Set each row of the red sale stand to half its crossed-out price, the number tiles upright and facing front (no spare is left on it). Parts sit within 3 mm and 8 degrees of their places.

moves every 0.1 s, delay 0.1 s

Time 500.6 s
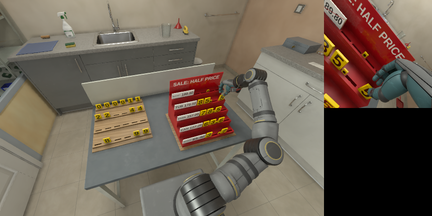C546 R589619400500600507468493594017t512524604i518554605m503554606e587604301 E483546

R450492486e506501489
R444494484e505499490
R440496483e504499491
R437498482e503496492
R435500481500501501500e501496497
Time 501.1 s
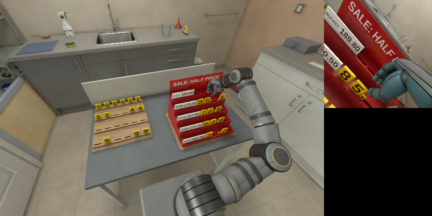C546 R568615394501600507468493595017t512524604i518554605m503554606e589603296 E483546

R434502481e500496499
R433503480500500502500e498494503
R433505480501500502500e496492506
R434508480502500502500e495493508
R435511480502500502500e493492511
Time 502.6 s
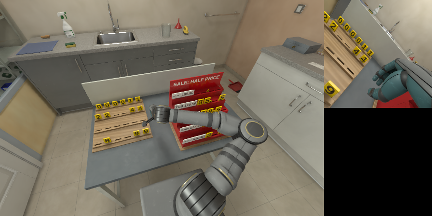C546 R486637367495598519471480594017t512524604i518554605m503554606e575595316 E483546

R454532482503500502500e458507531
R459529484503500501500e458509527
R466525487
R473520489
R483512493501500501500
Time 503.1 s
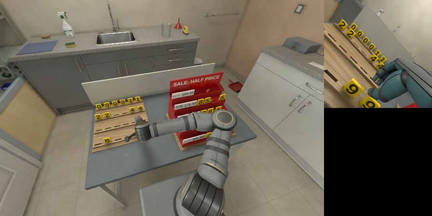C546 R466650359493597524471475593017t512524604i518554605m503554606e557599329 E483546

hold
hold
hold
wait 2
R501500501
R502500501
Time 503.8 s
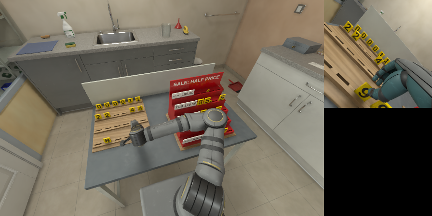C546 R462654357492597525472474592017t512524604i518554605m503554606e552600331 E483546

hold
R501499500
hold
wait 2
R500510501t500504500i500496500m500494499
R500519501499500500500
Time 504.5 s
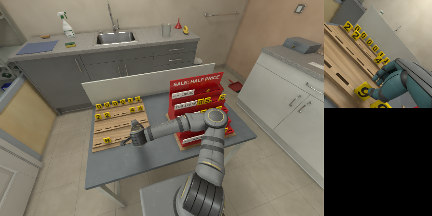C546 R462654357492596525472474592017t512524604i518554605m503554606e553600331 E483546

R500519501t500504500i500496500m500494499
R500513501t500504500i500495500m500495500
Rt500504500m500496500
R500500500t500504500i500495500m500496500
R500497500t500499500i500495500m500501500
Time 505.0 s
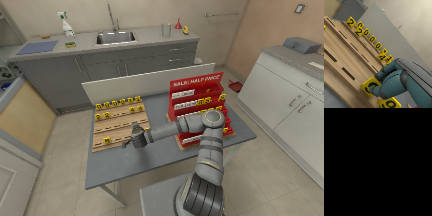C546 R462660358492597524472475592004t512530604i518547605m503546605e552603331 E483546

R500494500i500495500
R500489501t501505499i500498499m501498499
R501483502t501508498
R504477507m500497499e506493496
R507472514i499498498e511492494
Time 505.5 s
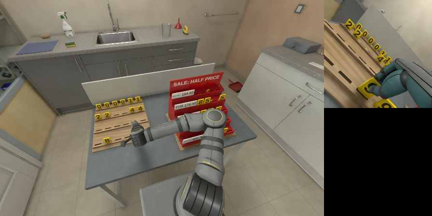C546 R462655358492597524472475592003t513530604i518546606m504546605e552601331 E483546

R515468520m500497499e518491490
R524464522t500505499i500496499e525489485
R534462522500500499500e532489480
R541461522
R547461522499500500500
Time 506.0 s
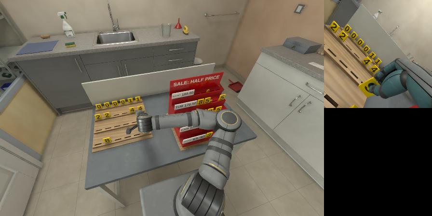C546 R471641366493597524472475593002t513530605i518546605m504545605e561597326 E483546

R551461521499500500500
R555463521e536499466
R556464520e533502466
R558467520499500500500e529505467
R559468520e524504469
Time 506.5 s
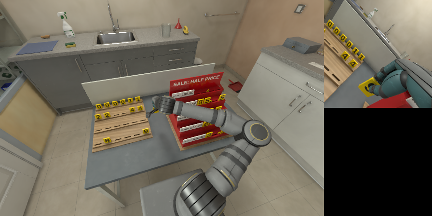C546 R494624376493597523472476593002t513530605i518545605m504545605e578595312 E483546

R560471520499500499500e520505472
R561473521499500499500e516508477
R562477522e513508480
R562480522499501500500e511509483
R562483522499501499500e507507489
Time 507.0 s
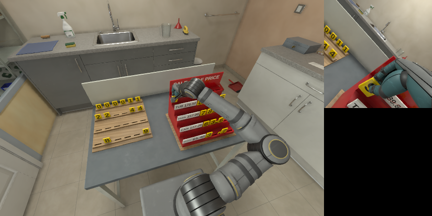C546 R520613385493598521471478593002t513530605i518545605m504545605e587598300 E483546

R561485523e505508493
R558488523499500499500
R553491523
R545493523499500500500
R535496522
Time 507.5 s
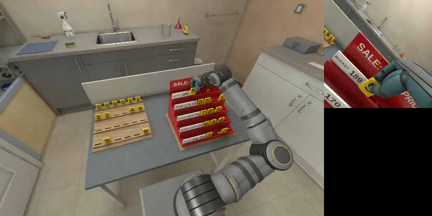C546 R546607394494598520472479594002t513530605i518545605m504545605e589600297 E483546

R522499521
R511503518e494502513
R503507512e496505510
R500510506
R499508502
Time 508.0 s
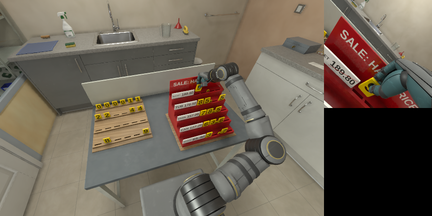C546 R553608402494598519472480594002t513530605i518545605m504545605e587601301 E483546

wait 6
R499500500
hold
hold
hold
R499505503497498497500
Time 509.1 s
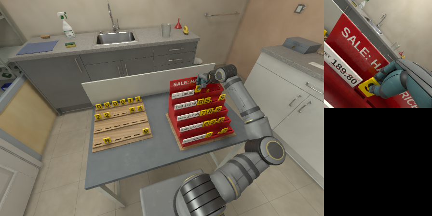C546 R553610402494598519472480594002t513530605i518545605m504545605e587602301 E483546

R498510505494497495500
R498512505494497495500
R499511502t500506498i499498499
R500511500
R500511500
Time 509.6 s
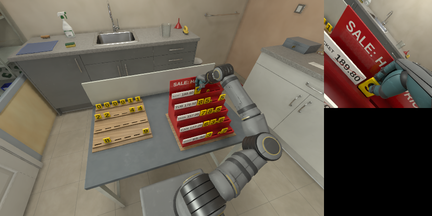C546 R553614403498599513468487594002t513530605i518546605m504545605e585601304 E483546

R499508500
hold
hold
R500500501
hold
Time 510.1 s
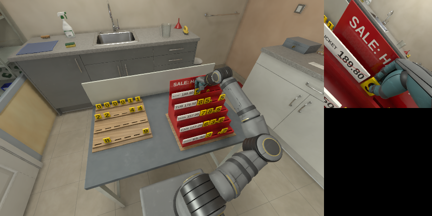C546 R553616403498599513468487594002t513530605i517546605m504545605e586602303 E483546

Rt500504499m500498500
R500501500503500501500t500501500i500499500m500499500
R500501499506500502500t500499500i500501500m500501500
R500501499509500503500t500499500i500501500
R501500499510500503500t500498500i500502500m500502500e508515488
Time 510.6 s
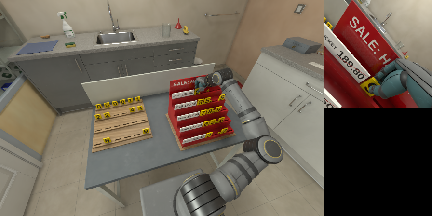C546 R553616403497598518468482593004t513529605i517547606m503546606e587603302 E483546

R500499499509500502500t500498500i500503500m500503500
R500498498507500502500t500495500i500506500m500507500
R500496498t500496500i500506500m500507500
R500493499t500498500
R500488498
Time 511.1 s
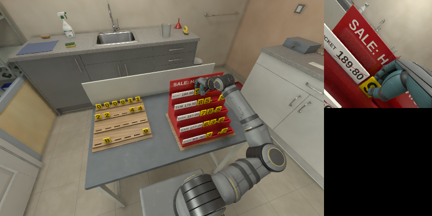C546 R553616403494596528469471591015t512525605i517553605m503553606e589608298 E483546

R499483496
R491482492
R479483487499500500500e499490500
R466486483e499491500
R457489479498500500500e498489501
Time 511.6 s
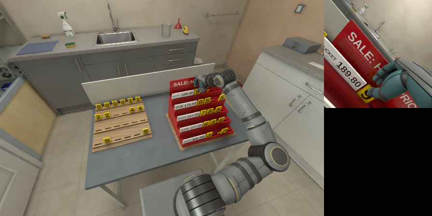C546 R549609399494596528469472591017t512525605i517554605m503554606e589604297 E483546

R449493478497500499500e496486504
R443497478497500499500
R438502480497500500500
R436508483497501500500e486483518
R435514488497501500500e482485524
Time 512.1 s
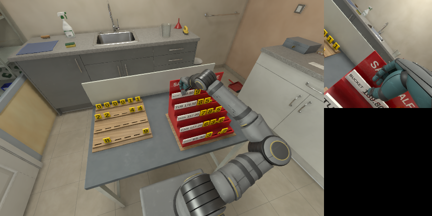C546 R526607390495597524469475592017t512525605i517554605m503554606e587598300 E483546

R436521494497500500500e478489529
R438527502e474492532
R441533508498500501500e470498535
R444537515
R447540519500501501500
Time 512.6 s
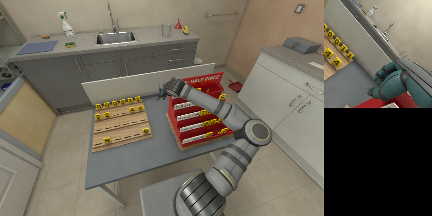C546 R498618389495598520470479593017t512525605i517554605m503554606e577593312 E483546

R450542522501501501500
R453543524502501501500e463517531
R454544526503500502500
R456545527
R459544527503500501500
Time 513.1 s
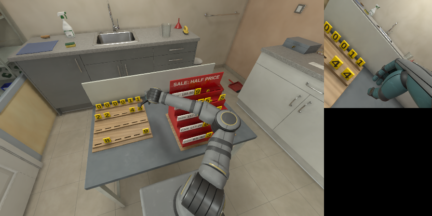C546 R477636399494597522471477593017t512525605i517554605m503554606e561598326 E483546

R462542525502500501500
R468536523502500501500
R474530519e469521510
R484519512
hold
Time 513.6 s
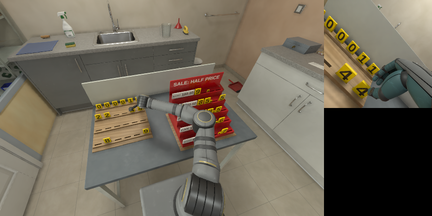C546 R462653409493597524471475592017t512525605i517554605m503554606e544606334 E483546

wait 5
R501499500
hold
hold
R502508500t500507500i500494500m500494500
R502516500
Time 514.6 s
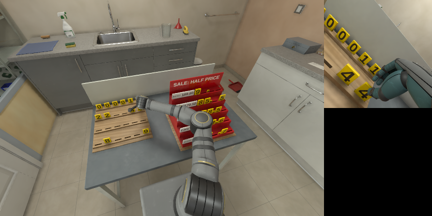C546 R461654409493597524472474592017t512525605i517554605m503554606e542609334 E483546

R502518500500501501500t500507500i500494500m500494500
R501512500t500506499i500494499m500494499
R501505500i500494500m500494500
R500501500i500498499m500498499
R500498501t501506498i500497498m500498498
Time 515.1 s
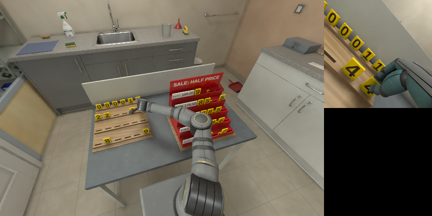C546 R461660409492597525473474593003t512532605i518547606m503547606e542611334 E483546

R500495501
R501489500
R502482499
R507474496
R514467491e517484495
